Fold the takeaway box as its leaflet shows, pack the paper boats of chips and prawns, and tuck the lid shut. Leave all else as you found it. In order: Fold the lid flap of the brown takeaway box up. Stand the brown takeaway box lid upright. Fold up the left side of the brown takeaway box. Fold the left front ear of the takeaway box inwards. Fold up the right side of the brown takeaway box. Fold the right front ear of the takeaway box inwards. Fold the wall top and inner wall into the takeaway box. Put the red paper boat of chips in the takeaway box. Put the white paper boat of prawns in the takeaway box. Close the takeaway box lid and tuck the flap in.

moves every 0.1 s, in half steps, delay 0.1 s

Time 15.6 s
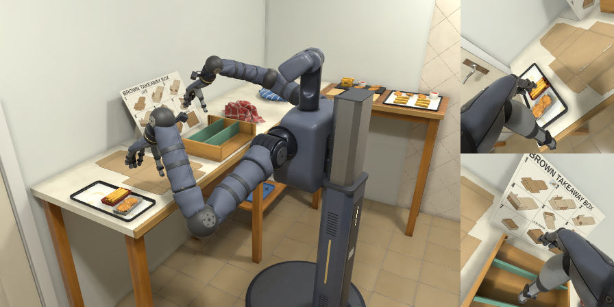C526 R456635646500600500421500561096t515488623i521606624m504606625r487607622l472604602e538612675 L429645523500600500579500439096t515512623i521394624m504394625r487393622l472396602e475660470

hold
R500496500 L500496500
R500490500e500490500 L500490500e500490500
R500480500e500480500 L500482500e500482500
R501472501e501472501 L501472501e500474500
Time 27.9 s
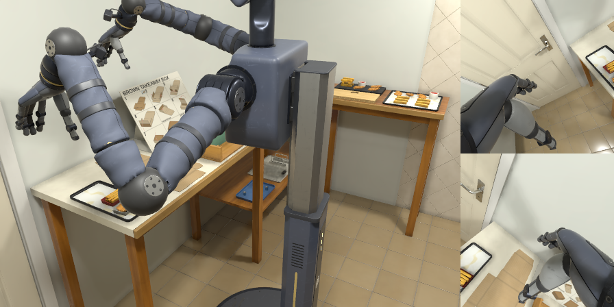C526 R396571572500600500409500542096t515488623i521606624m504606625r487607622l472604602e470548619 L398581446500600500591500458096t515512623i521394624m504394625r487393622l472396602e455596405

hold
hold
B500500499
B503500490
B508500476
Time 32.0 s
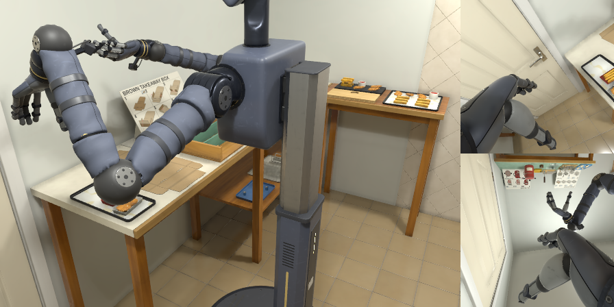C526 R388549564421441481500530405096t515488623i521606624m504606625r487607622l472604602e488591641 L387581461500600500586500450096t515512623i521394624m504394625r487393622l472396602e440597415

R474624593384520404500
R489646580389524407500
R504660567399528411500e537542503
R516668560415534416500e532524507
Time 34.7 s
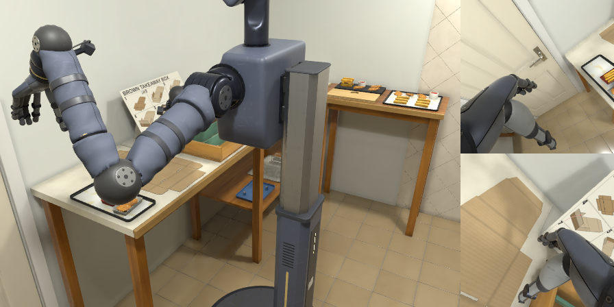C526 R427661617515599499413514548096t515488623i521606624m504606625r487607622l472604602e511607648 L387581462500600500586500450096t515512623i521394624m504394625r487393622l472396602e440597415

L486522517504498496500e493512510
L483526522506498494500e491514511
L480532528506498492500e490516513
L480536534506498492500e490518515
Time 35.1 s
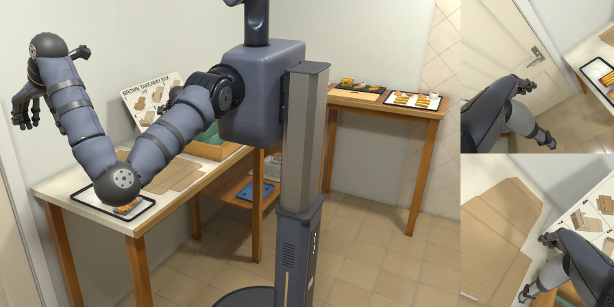C526 R427661617515599499413514548096t515488623i521606624m504606625r487607622l472604602e511607648 L384586465504600503587498451096t515512623i521394624m504394625r487393622l472396602e439599417

L477542539507496493500e490522518
L475548546509496492500e487524521
L477552553507498490500e484524524
L477554562507500490500e483524528
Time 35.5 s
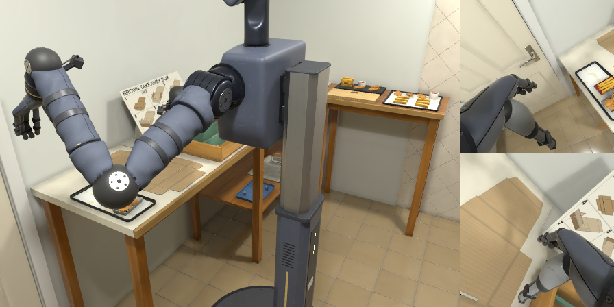C526 R427661617515599499413514548096t515488623i521606624m504606625r487607622l472604602e511607648 L379595474511599509588495452096t515512623i521394624m504394625r487393622l472396602e436603421

L479556570506500492500e481524529
L482558576506500492500e480522531
L485560582506502492500
L491562588504504493500
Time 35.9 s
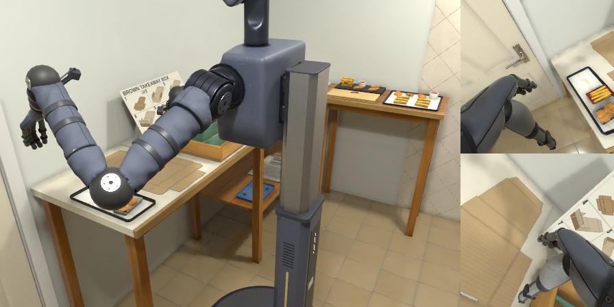C526 R427661617515599499413514548096t515488623i521606624m504606625r487607622l472604602e511607648 L375608489518597513587490452096t515512623i521394624m504394625r487393622l472396602e432607427

L496562593503504494500e477520539
L502560599503504494500e477514539
L509560601501506496500e475512544
L514558601500508497500e475512544
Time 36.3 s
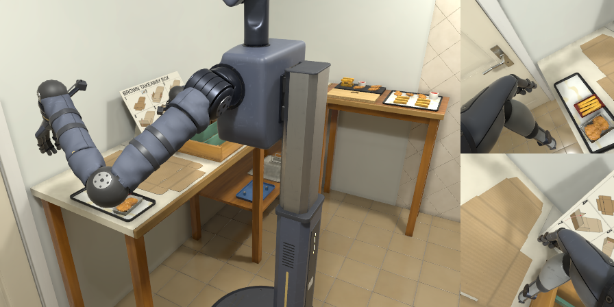C526 R427661617515599499413514548096t515488623i521606624m504606625r487607622l472604602e511607648 L374622510525596514585486449096t515512623i521394624m504394625r487393622l472396602e426611436

L519556599499508499500e474508545
L523554598499510501500e474504545
L527552594499510501500e475500544
L533550588497510503500e477498545
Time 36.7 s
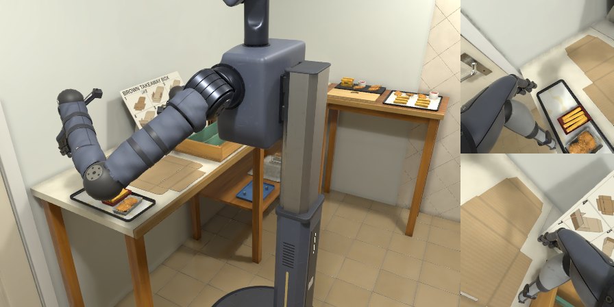C526 R427661617515599499413514548096t515488623i521606624m504606625r487607622l472604602e511607648 L378634532527596510581484443096t515512623i521394624m504394625r487393622l472396602e420613447

L534546581496512504500e478496544
L535544573496512504500e478492541
L536542565496512507500e480490539
L535540558496512507500e483490537
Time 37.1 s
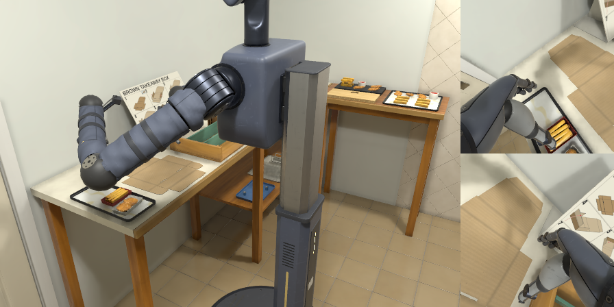C526 R427661617515599499413514548096t515488623i521606624m504606625r487607622l472604602e511607648 L385645550526597505576483437096t515512623i521394624m504394625r487393622l472396602e415612457

L532538550496512507500e483488534
L529534541496510507500e486490531
L526530536496510507500e486488528
L524528530496510507500e488488525
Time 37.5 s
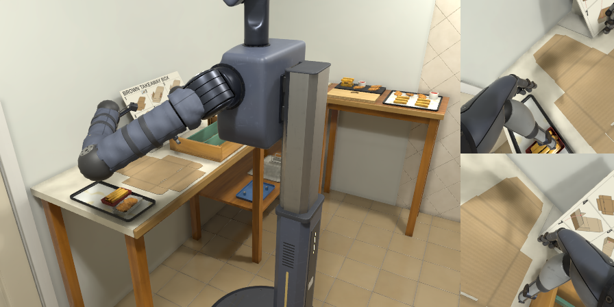C526 R427661617515599499413514548096t515488623i521606624m504606625r487607622l472604602e511607648 L392654561520598499571484431096t515512623i521394624m504394625r487393622l472396602e411610465

L520524523496508507500e490488521
L517520517497508506500e491488517
L513516513499506504500e494492514
L510514510499504504500e496494510
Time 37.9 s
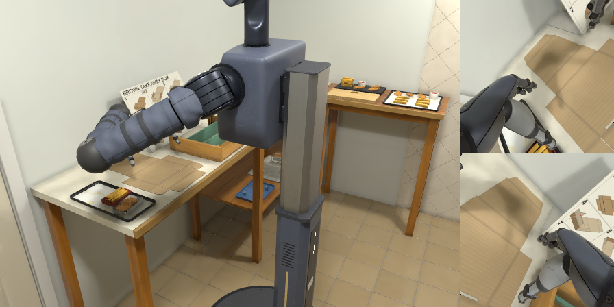C526 R427661617515599499413514548096t515488623i521606624m504606625r487607622l472604602e511607648 L396659566515599494567485427096t515512623i521394624m504394625r487393622l472396602e409607470

L507510507e497496508
hold
hold
hold
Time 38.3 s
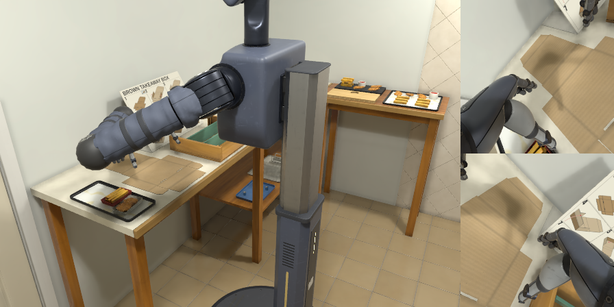C526 R427661617515599499413514548096t515488623i521606624m504606625r487607622l472604602e511607648 L398661568513599493566486426096t515512623i521394624m504394625r487393622l472396602e408606472

Lm500502500
Li498500500m500519499r500511501l500502501
Li496500500m500544485r500542494l502524507
Li495500500m502554462r502563467l506554496
Lm502539457r503549448l507560468
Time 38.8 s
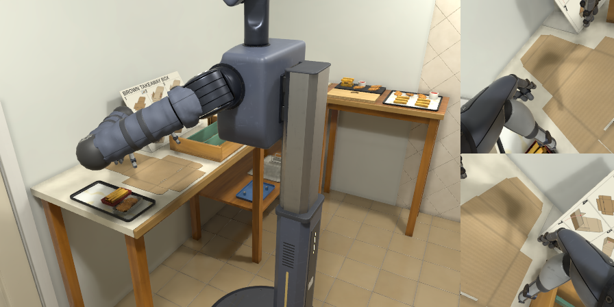C526 R427661617515599499413514548096t515488623i521606624m504606625r487607622l472604602e511607648 L398661568513599493566486426085t515512623i518395624m504430616r487425619l473413608e408606472

Li498500500m502516471r502521458l505536455
Ll501510466
L500500500500502500500m500501494
Lm500500495r500500498l500498495
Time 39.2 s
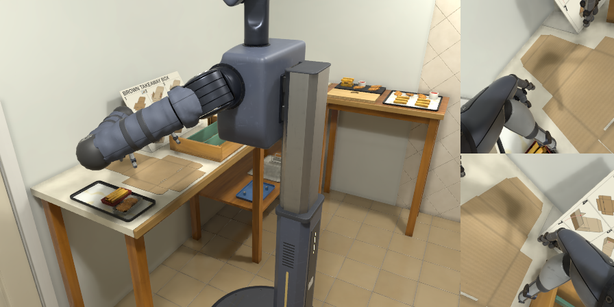C526 R427661617515599499413514548096t515488623i521606624m504606625r487607622l472604602e511607648 L398661568513599493565486426072t515512623i515395624m506456579r490461570l478462564e408606472

Rm500498500 Lr500500498l500499497
Ri498500500m500481499r500489501l500498501 Lr500500498l501500498
Ri496500500m500456485r500458494l502476507 Lr500500498
Ri495500500m502446462r502437467l506446496
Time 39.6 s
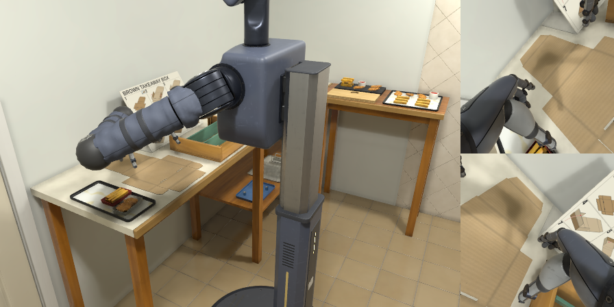C526 R427661617515599499413514548096t515488623i520606624m504593625r487598622l472602604e511607648 L398661568513599493565486425072t515512623i515394624m506456574r490461568l479461560e408606472

Rm502461457r503451448l507440468
Ri498500500m502484471r502479458l505464455 Lr500499499
Rl501490466
Rm500499494
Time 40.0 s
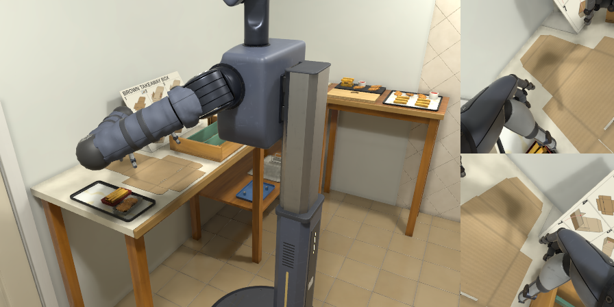C526 R427661617515599499413514548072t515488623i516605624m506544580r490539572l479538569e511607648 L398661568513599493565486425072t515512623i515394624m506456574r490460567l479461560e408606472

Rt500501500i500499500m500500495r500501495l500501495 Lt500499500i500501500
R501516499t500509501i500491501r500501496l501501497 L501516501t500491502i500509502
R503544497501500499500t500510503i500491503 L503544500t500490503i500509503r500500499
R503560497t500523503i500479503m500500497r500500497l501500497 L503562500t500478503i500521504m500500497r500500497l500499498
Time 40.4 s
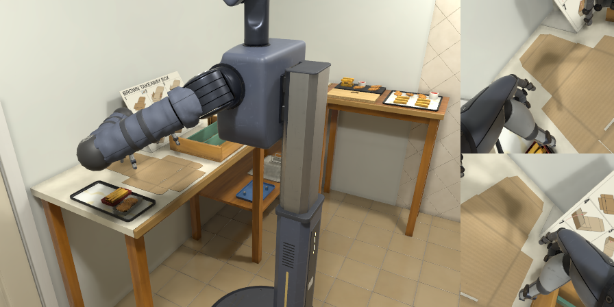C526 R427664616516599499413514548063t515493624i515599625m506544574r490540567l479539560e511608647 L398664568513599493565486425064t515507624i515400625m506456574r490460566l479461560e408607472

R500562497t500507501i500492501m500500499r500500499l500500499 L501562501499502501500t500497501i500504501m501500500r500500499l500499500
R501554499t501517500i501482500m500500498r500500498l500500498 L503552503t500486501i500515501m500500499r500500499l500500499
R501538499t501527497i502475495m500500497r500500497l500500497 L503538500t501474499i502526498m500500497r500500497l500500497
R501526499t501533496i502469493 L501528499t502464496i503535495l501500497
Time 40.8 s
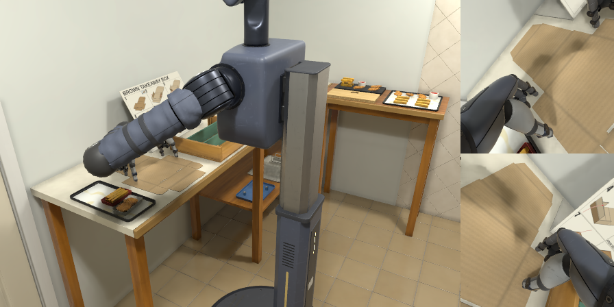C526 R427677616516599500413514548034t516512626i516578628m506544572r490540564l479539558e511613644 L398677568513599492564486425040t515491627i515417628m506456573r490460565l479461558e411612473

R501524499t499480498i498524498m500500502r500500502l500500502 L500524500t502474495i502524494m500500497r500500497l501499497
R500518500m500499504r500500502l500500502 L500518500t499530498i498467499m500500504r500500502l500501502
Ri498541501r500500502 Li497456501r500500502l500501504
Rt500489499i499539498m500500501r500500502l500500501 Li497449499m500500503r500500502
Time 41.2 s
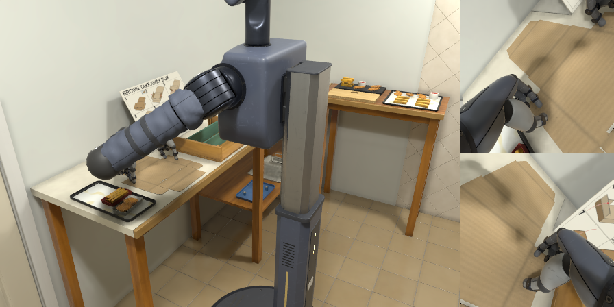C526 R428679615515599500413513548039t515504625i516572626m506543573r490540565l478539558e512615643 L399679568512599493564487425020t516482626i517437625m506457572r490460563l479461557e412614474

Ri500534495 Li498458494m500500501r500500502
Ri501529493 L491520503i499467492
R497514506i501506498 L496512501i500491497r500500502
R503504494i502498501e493494501 L506500497i500502501
